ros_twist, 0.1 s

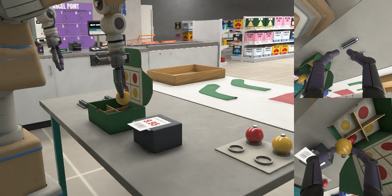R 374 -153 145, 9 -2 -100, 71 71 5, 38, tips 0 -27 146, 0 28 147. L 350 281 201, 14 -11 -98, 65 76 0, 18, tips 0 17 146, 0 -17 147. Base. Camera -194 -915 358, 65 72 -24, 74 -67 -3

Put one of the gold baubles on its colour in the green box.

right_twist: {linear: {x: 0.072, y: 0.222, z: -0.006}, angular: {x: -0.09, y: -0.14, z: -0.01}}
right_gripper: {position: 0.024}
right_thumb: {thumb_x: 0.000, thumb_y: 0.000, thumb_z: 0.000}
right_index: {index_x: 0.000, index_y: 0.000, index_z: 0.000}
left_twist: {linear: {x: -0.002, y: 0.003, z: 0.000}, angular: {x: 0.00, y: 0.00, z: 0.00}}
left_gripper: {position: 0.018}
left_thumb: {thumb_x: 0.000, thumb_y: 0.000, thumb_z: 0.000}
left_index: {index_x: 0.000, index_y: 0.000, index_z: 0.000}
cmd_vel: {linear: {x: 0.000, y: 0.000}, angular: {z: 0.00}}
